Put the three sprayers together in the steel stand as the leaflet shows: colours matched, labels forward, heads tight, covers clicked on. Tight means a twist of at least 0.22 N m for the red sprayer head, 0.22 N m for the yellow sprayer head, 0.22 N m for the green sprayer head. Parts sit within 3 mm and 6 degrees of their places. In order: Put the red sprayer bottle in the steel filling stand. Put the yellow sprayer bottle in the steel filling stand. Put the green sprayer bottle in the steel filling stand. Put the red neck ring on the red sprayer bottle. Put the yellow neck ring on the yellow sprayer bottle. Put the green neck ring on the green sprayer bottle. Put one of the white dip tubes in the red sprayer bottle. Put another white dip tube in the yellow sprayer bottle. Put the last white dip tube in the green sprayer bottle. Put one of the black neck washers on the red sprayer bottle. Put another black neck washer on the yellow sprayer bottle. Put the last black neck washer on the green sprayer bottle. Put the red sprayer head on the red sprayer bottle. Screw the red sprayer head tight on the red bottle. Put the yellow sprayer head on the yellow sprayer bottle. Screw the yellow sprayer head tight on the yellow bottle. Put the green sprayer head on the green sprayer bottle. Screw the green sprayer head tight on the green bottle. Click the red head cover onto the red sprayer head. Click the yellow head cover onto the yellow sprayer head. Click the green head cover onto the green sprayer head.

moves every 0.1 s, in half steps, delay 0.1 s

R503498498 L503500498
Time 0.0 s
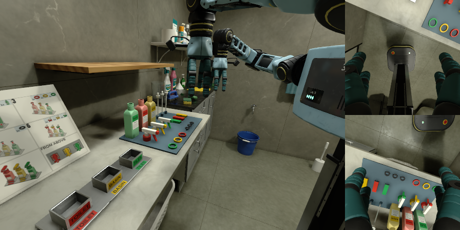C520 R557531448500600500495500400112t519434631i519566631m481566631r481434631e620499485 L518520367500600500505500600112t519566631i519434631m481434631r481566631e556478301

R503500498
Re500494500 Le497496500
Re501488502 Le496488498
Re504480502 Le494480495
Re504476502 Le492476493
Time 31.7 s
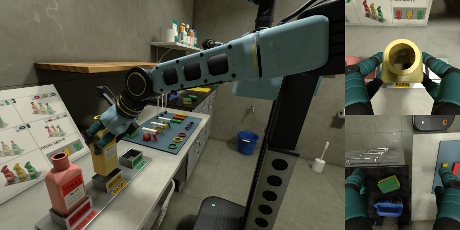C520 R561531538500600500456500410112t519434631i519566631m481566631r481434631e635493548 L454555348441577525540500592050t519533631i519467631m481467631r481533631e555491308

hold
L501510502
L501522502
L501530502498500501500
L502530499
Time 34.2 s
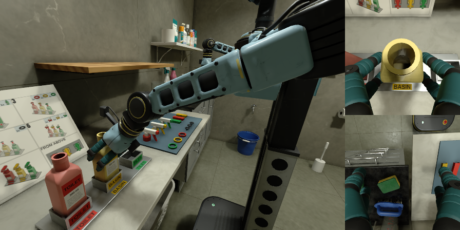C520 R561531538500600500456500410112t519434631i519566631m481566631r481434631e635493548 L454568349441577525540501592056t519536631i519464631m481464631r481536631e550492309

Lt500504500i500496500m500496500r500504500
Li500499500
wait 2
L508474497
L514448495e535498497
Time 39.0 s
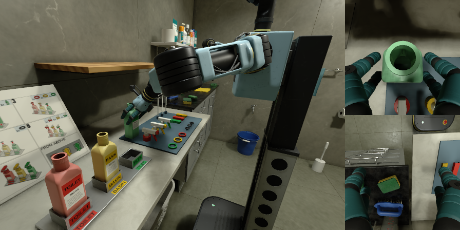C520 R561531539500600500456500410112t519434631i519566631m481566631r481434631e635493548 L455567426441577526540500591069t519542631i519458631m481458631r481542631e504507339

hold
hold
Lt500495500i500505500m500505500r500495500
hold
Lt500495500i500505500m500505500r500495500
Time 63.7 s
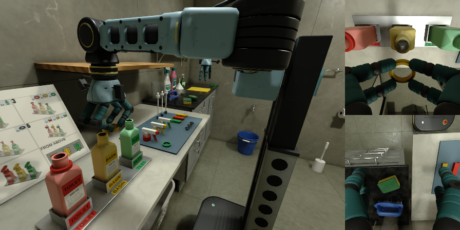C520 R561531538500600500456500410112t519434631i519566631m481566631r481434631e635493548 L461546346500600500541500591016t519516608i519484609m481483609r481516609e531492315

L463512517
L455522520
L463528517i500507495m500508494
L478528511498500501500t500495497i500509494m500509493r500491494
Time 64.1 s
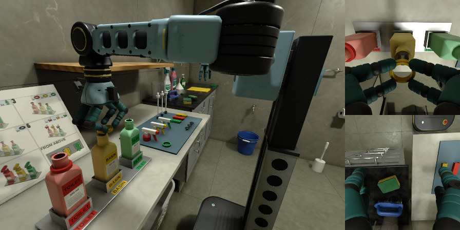C520 R561531538500600500456500410112t519434631i519566631m481566631r481434631e635493548 L455549348501600500541500591016t519516608i519484609m481483609r481516609e526494317

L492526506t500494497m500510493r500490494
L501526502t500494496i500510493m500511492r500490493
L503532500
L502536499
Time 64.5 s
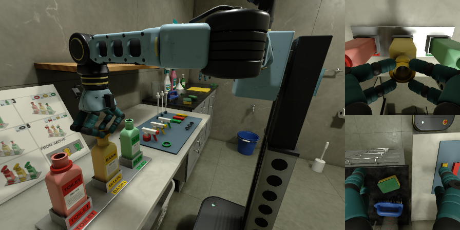C520 R561531538500600500456500410112t519434631i519566631m481566631r481434631e635493548 L453553349500600499541500591016t519516608i519484608m481483609r481517609e524496319

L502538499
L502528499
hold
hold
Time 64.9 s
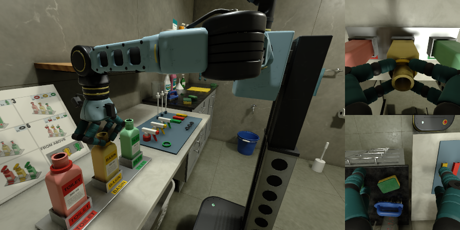C520 R561531538500600500456500410112t519434631i519566631m481566631r481434631e635493548 L453559349500600499541500591016t519516608i519484608m481483609r481517609e523496319

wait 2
Lt500495497i500508495m500508494r500492495
Lt500498499i500503498m500503498r500497498
Lt500501500i500499500m500499500r500501500
Lt500504500i500497500m500497500r500504500
Lt500506500i500494500m500494500r500506500
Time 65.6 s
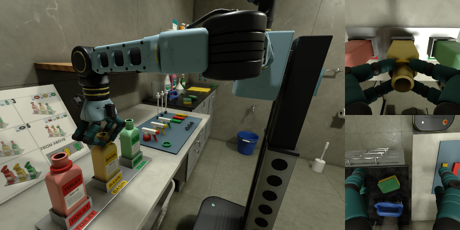C520 R561531538500600500456500410112t519434631i519566631m481566631r481434631e635493548 L453559349500600499541501591016t519516608i519484608m481483609r481517608e523496319

Lt500508501i500492501m500492501r500508501
Lr500505501
hold
Lm500499500
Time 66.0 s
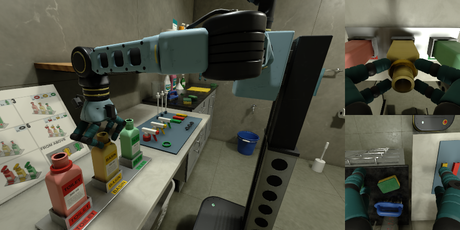C520 R561531538500600500456500410112t519434631i519566631m481566631r481434631e635493548 L453559349500600499541501591032t519524609i519476609m481476610r481524609e523496319

Lr500501500
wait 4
L503498500
hold
hold
L503472500
L504446502
L512422513
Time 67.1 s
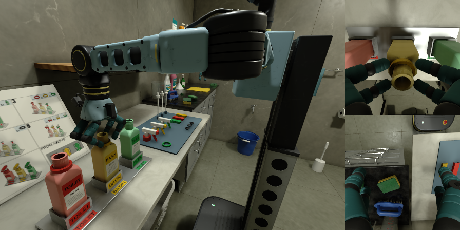C520 R561531538500600500456500410112t519434631i519566631m481566631r481434631e635493548 L453557349500600499541501591033t519525609i519476609m481475609r481525609e523496319

L525416531
L547436560
L564464584
L579486601
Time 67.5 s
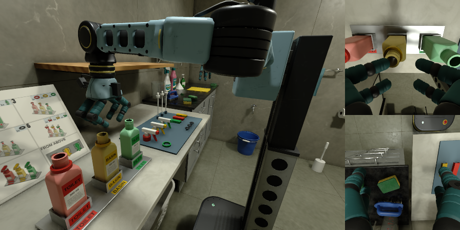C520 R561531538500600500456500410112t519434631i519566631m481566631r481434631e635493548 L458546355499600499541501591033t519525609i519476609m481475609r481525609e525495318

L585496609
L587500612
L587502612
L587500612
